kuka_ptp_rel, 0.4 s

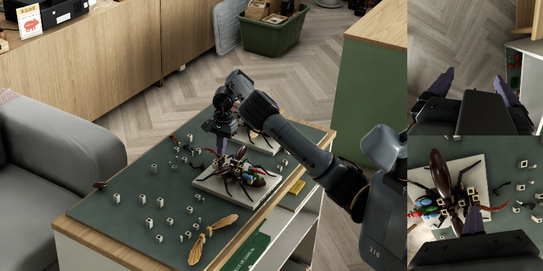R joints 139 37 79 86 69 38 -68, 120 -760 958, 1 -1 -100, 41 -91 1, 0. L joints 22 -10 -37 90 13 -115 26, 462 -37 707, 0 0 -100, 0 -100 0, 94. Torso joints 250. Base. Camera 1135 634 2110, -47 -70 -54, -84 55 2

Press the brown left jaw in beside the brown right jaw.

R: PTP_REL {A1 3.64, A2 -1.29, A3 -1.73, A4 -2.06, A5 0.78, A6 4.02, A7 2.20}
R: GRIP(0.5)
L: PTP_REL {A1 0.02, A2 -0.11, A3 -0.05, A4 -0.16, A5 0.03, A6 0.11, A7 0.05}
